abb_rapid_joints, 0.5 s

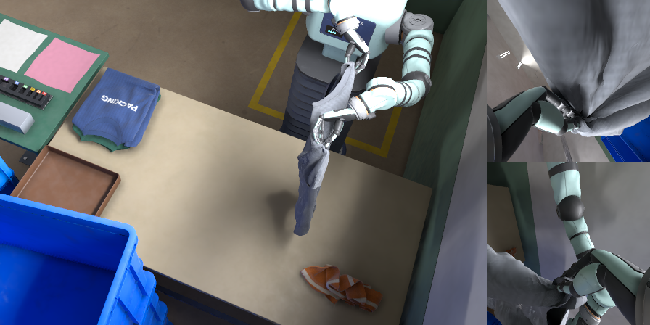R joints 114 42 -57 100 103 -78 8, 421 76 1527, 76 2 -64, -3 100 0, 0, tips 13 30 105, 18 42 105, 5 43 106. L joints 96 31 -32 48 93 -70 -60, 690 80 1527, 88 2 -47, -2 100 0, 0, tips 13 -31 105, 19 -43 106, 2 -45 105. Torso joints 447. Base. Camera 1418 100 2671, -45 -15 -88, -39 92 5
T_ROB_R: MoveAbsJ [113.9,41.7,-56.6,99.8,103.0,-78.3,8.3], vmax, fine, tool0;
T_ROB_R: g_MoveTo 0.0;
T_ROB_R: Set_thumb [13.3,30.0,105.4];
T_ROB_R: Set_index [17.7,41.6,105.3];
T_ROB_R: Set_middle [5.0,42.8,105.8];
T_ROB_L: MoveAbsJ [95.6,31.4,-31.6,48.5,93.4,-70.3,-60.0], vmax, fine, tool0;
T_ROB_L: g_MoveTo 0.3;
T_ROB_L: Set_thumb [12.5,-30.9,105.1];
T_ROB_L: Set_index [18.6,-42.8,105.7];
T_ROB_L: Set_middle [2.4,-44.8,104.8];
Set_torso [447.1];
Set_base [0.0,0.0,0.0];

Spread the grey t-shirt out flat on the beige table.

T_ROB_R: MoveAbsJ [115.4,38.0,-57.6,96.7,101.7,-78.2,9.1], vmax, fine, tool0;
T_ROB_R: Set_thumb [16.9,63.0,88.7];
T_ROB_R: Set_index [15.1,19.9,93.5];
T_ROB_R: Set_middle [4.1,31.4,99.1];
T_ROB_L: MoveAbsJ [94.2,33.6,-30.4,49.8,95.0,-71.7,-61.1], vmax, fine, tool0;
T_ROB_L: g_MoveTo 0.0;
T_ROB_L: Set_thumb [16.8,-62.6,88.3];
T_ROB_L: Set_index [14.7,-20.9,94.7];
T_ROB_L: Set_middle [4.4,-36.3,100.2];
Set_base [0.1,0.2,0.0];
